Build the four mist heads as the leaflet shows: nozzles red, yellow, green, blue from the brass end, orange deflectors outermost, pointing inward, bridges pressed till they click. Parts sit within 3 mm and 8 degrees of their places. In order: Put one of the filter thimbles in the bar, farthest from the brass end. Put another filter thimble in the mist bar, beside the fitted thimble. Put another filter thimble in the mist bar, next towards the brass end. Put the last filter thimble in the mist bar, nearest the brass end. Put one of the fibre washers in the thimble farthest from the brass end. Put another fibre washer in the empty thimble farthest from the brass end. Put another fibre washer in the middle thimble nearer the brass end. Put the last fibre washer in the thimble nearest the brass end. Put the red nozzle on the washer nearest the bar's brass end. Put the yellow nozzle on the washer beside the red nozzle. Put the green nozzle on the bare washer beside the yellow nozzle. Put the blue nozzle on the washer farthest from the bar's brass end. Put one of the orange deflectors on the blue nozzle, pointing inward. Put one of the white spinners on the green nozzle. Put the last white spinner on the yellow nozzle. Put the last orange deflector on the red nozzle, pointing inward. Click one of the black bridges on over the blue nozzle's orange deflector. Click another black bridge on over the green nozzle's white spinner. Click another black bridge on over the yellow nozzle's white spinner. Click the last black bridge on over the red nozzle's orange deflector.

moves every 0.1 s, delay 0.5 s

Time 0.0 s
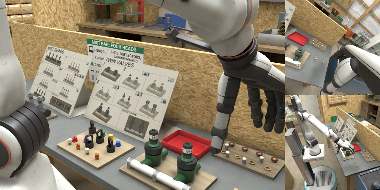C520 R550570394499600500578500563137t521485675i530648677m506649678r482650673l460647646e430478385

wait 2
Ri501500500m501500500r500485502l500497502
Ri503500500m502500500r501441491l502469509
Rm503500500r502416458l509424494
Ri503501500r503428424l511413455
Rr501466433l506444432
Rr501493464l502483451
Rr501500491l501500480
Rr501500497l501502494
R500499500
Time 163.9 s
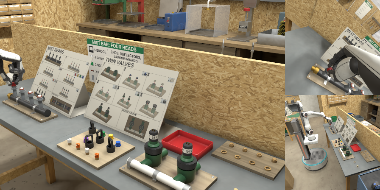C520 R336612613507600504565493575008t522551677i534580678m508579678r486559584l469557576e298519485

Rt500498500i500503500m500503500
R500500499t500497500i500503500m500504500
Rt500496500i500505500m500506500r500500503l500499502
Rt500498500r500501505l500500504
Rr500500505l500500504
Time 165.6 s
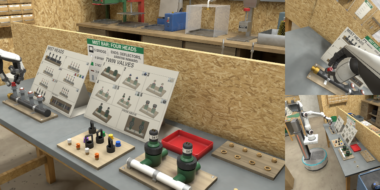C520 R336612613507600504566493575020t522546677i534587678m508587678r486558593l469556583e298519485

R543497468500497500500
R544499468500496500500
R544500468500496500500
R544500468499496500500
R544500467499495499500
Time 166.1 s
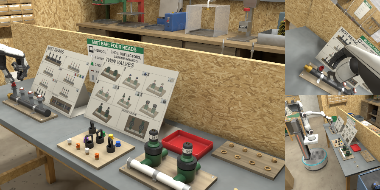C520 R347605605506600504565493576020t522546677i534587678m508587678r486557594l470555584e295520476

R544501468499495499500
R544502467499496500500
R544502468499496500500
R544502468499495499500
R545503467499495499500
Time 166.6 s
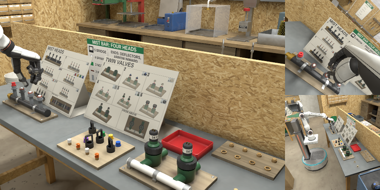C520 R370605587504600505558494581020t522546677i534587678m508587678r486557594l470555584e290520476

R544504467499495500500
R543504468499495500500
R544504468499496500500
R543504468499496500500
R542504468499496500500
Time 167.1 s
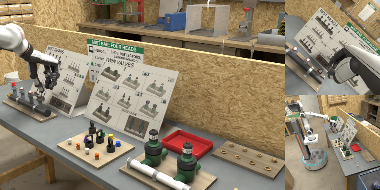C520 R394606570503600505550494586020t522546677i534587678m508587678r486557594l470555584e295519484

R543504468499495500500
R543505469499495500500
R543506468499496500500
R542506468499496500500
R542506469499496500500
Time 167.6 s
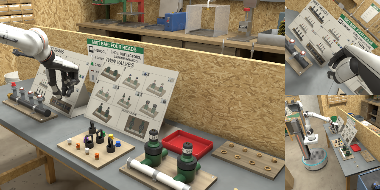C520 R418608552502600505542495591020t522546677i534587678m508587678r486557594l470555584e313520490

R543508469499496500500
R542509469500496500500
R540509470500497499500
R538511471499498499500
R532512476
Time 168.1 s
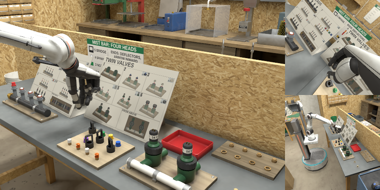C520 R441611534500600504534496594020t522546677i534587678m508587678r486557594l470555584e337527489

R522512483
R513509490
R505506496500500499500
R501503499
hold
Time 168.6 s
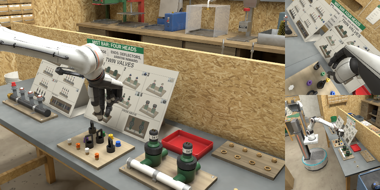C520 R463617518499600504528497596020t522546677i534587678m508587678r486557594l470555584e358542484

hold
R499499500
hold
R498499501
hold
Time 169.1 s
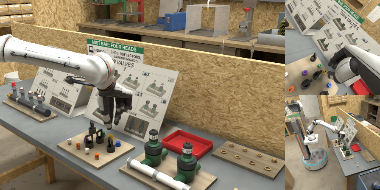C520 R469621514500600504528496596020t522546677i534587678m508587678r486557594l470555584e362546483

hold
hold
hold
hold
hold
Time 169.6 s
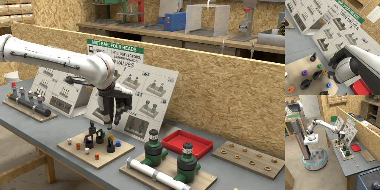C520 R469621514500600504528496596020t522546677i534587678m508587678r486557594l470555584e362545483

hold
hold
R498498500
hold
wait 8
R496511500
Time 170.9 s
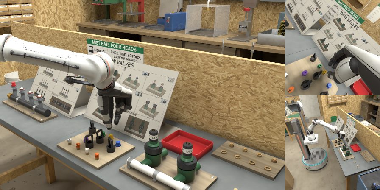C520 R468621514500600504528496596020t522546677i534587678m508587678r486557594l470555584e362545483

R494522501
R495526501
R498522500
R499515500
R499508500
R498503500
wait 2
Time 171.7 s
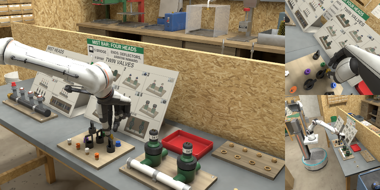C520 R467631514500600504528497596020t522546677i534587678m508587678r486557594l470555584e362546483

Rt500503500i499496500m500497500
Rt500505500i499494500m500495500
Rt500505500i500494500
Rt500505500i500494500m500495500
Rt500505500i500494500m500495500
Rt499500500i500498500m500495500
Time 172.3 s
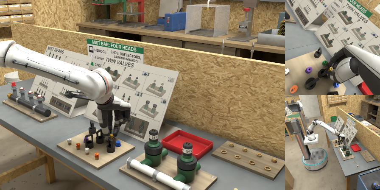C520 R467634514500600504528496596020t522546677i534587678m508587678r486557594l470555584e363546483

Rt500504499i499497499m500499499r500500499
Rt500507497i499497498m500499498r500500496l501501497
Rl501501496
Rt501508498i500496499m500496499r500500496
Rr500500496l500501496
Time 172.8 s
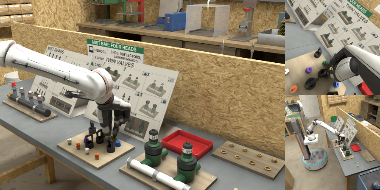C520 R467634514500600504528496596008t522551677i534579679m508581679r486557594l470555584e363546483

hold
Rm500496498r500501496l500501497
hold
R499495500
R498488500r499502498l500501499
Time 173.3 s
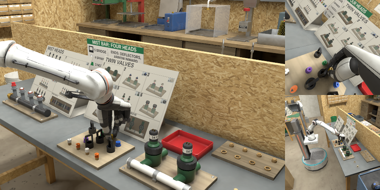C520 R467634514500600504528496596007t521552676i534579679m509581678r486557589l470556580e363546483

R496476502
R491468505
R479467514
R467470523500501500500
R460475529
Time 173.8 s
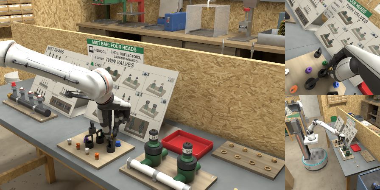C520 R467633514500600504528496596007t521552677i535579679m509581678r486558585l469557577e362546483

R457480530500502501500
R458485529500502501500
R457487530500502501500t502507498i499496498m500496498
R456489531500502501500
R456490530500502501500
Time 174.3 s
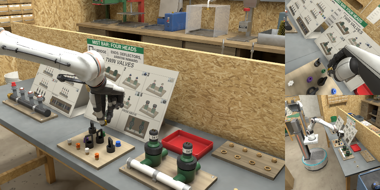C520 R457617522501600504529496596007t521552677i535579679m509581678r485559584l469558576e348534487

R456491530500502500500
R456492530
R456493531501501501500
R457493530501502501500
R455494531500502501500
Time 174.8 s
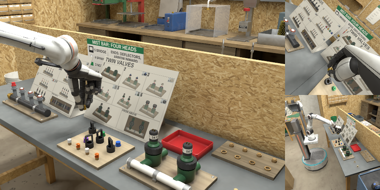C520 R434610539501600503533497594007t522552677i535579678m509581678r485559584l469558576e326523490

R455495531500502500500
R457496530501502500500
R456496531501502501500
R456496531501502501500
R456497531
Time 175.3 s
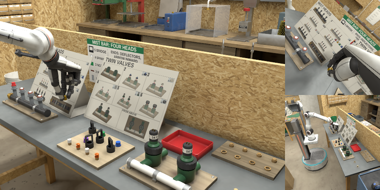C520 R410607556501600503536497593007t522552677i535579678m509581678r485559584l469558576e306519489

R455498530501502500500
R455499531
R456499531501502501500
R457500530
R458502529501501501500
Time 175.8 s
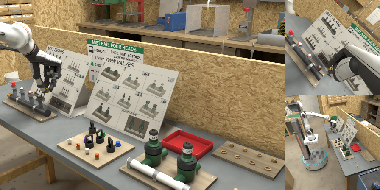C520 R387605574501600503540497591007t522552677i535579678m509581678r485559584l469558576e293519483

R462502527
R469503521
R478504515
R488504508
R494503503
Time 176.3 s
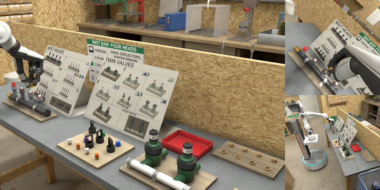C520 R363605591501600502543498590007t522552677i535579678m509581678r485559584l469558576e292520477

R498501500
R500500500
hold
hold
hold
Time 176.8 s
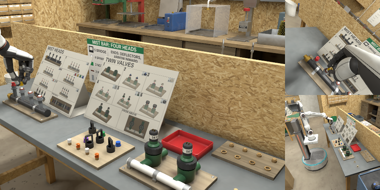C520 R350607600501600503544497590007t522552677i535579678m509581678r485559584l469558576e294520477

hold
R501500499
R501500498
R501500498
hold
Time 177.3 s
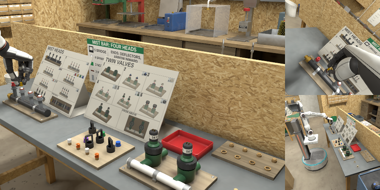C520 R350608600501600503544497590007t522552677i535579678m509581678r485559584l469558576e294519477

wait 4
R500502500500500498500
R500504500500500496500
R499506500500500496500
R500505500
R500505499500500499500
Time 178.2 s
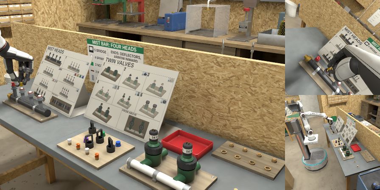C520 R350608600501600503544497590007t522552677i535579678m509581678r485559584l469558576e294519477

R500505499
hold
hold
hold
hold
